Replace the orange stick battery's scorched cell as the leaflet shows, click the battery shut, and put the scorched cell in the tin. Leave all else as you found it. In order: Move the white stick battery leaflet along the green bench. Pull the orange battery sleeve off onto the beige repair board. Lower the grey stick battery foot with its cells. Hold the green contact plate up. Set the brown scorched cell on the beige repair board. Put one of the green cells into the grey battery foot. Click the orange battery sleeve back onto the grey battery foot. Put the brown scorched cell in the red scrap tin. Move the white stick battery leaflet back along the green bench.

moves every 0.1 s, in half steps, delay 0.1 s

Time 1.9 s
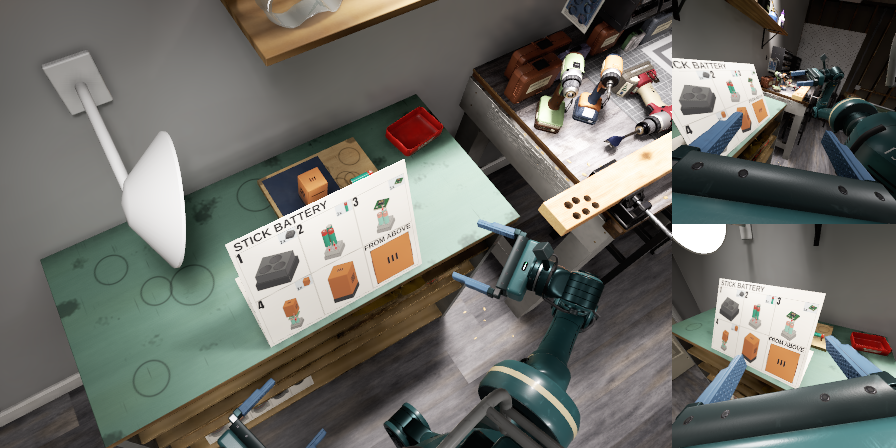C561 R575725359420530552547478586110e650775346 L494727285568507573573500432110e462794219

hold
R500496500 L500496500
R500488500e500488500 L500488500e500488500
R500476500e498478499 L500476500e501476498
R500464500e498466499 L500466500e501464498
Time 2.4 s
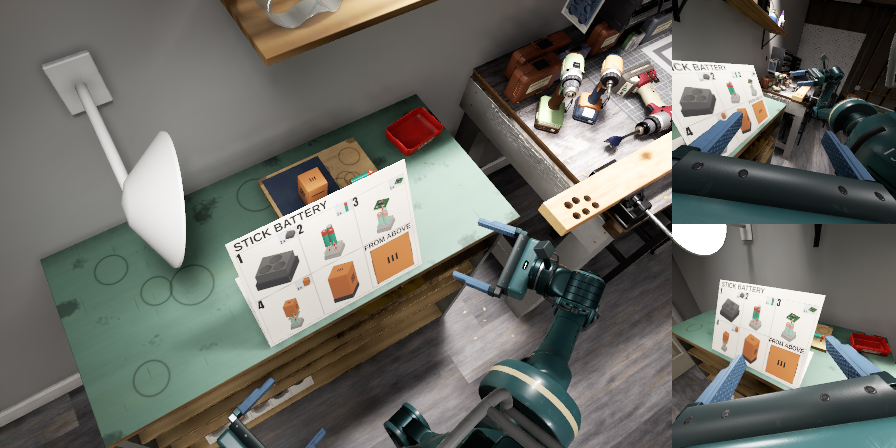C561 R575723359420530552547478586110e650774346 L494725285568507573573500432110e462792219

R500456500e502456501 L500456500e499456502
R500448500e505446504 L500448500e493450505
R500452500e503450503 L500452500e495454503
R500460500e500458500 L500460500e500460500
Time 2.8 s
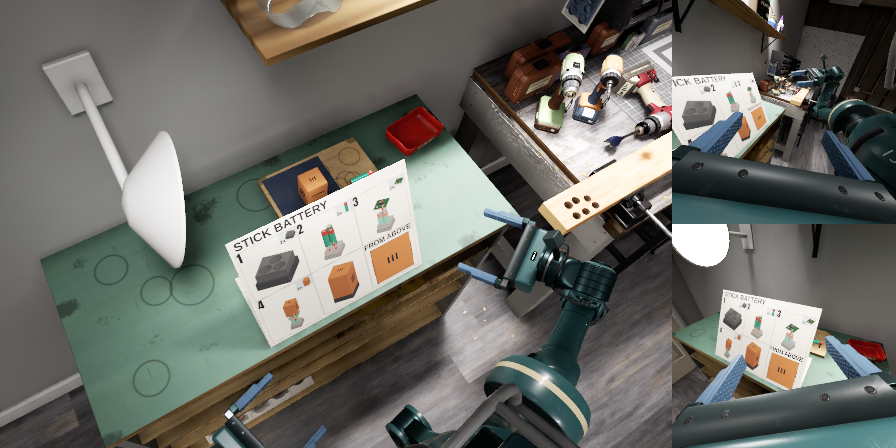C561 R575713359420530552547478586110e651764347 L494714285568507573573500431110e461783220

R500462500e498462499 L500462500e501462498
R500460500e500460500 L500460500e500460500
R500462500e500462500 L500462500e500462500
R500462500e500462500 L500462500e500462500
